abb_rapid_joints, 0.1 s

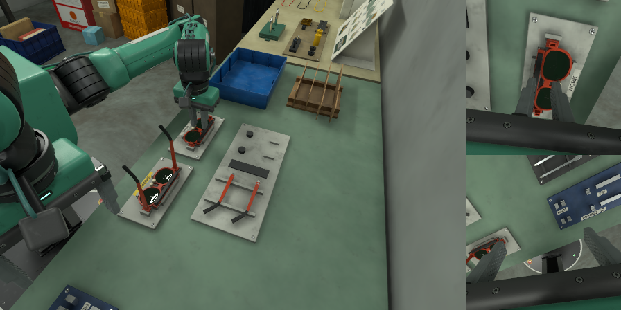R joints 129 19 -98 88 126 -97 68, 523 -29 1019, 0 0 -100, 0 -100 0, 110. L joints 131 85 -109 134 106 -107 -25, 358 400 846, -2 7 -100, -96 -27 0, 22. Torso joints 373. Base. Camera 768 -49 1343, -38 58 -72, 81 58 5
T_ROB_R: MoveAbsJ [128.7,19.4,-97.5,88.0,126.1,-97.2,68.4], vmax, fine, tool0;
T_ROB_R: g_MoveTo 110.0;
T_ROB_L: MoveAbsJ [131.4,84.9,-109.3,133.6,105.9,-107.0,-24.7], vmax, fine, tool0;
T_ROB_L: g_MoveTo 21.7;
Set_torso [373.0];
Set_base [0.0,0.0,0.0];

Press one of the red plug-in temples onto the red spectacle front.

T_ROB_R: MoveAbsJ [128.6,19.4,-97.5,88.1,126.1,-97.1,68.5], vmax, fine, tool0;
T_ROB_L: MoveAbsJ [131.9,73.7,-115.7,126.8,102.2,-106.2,-24.0], vmax, fine, tool0;
Set_base [0.2,0.0,0.0];
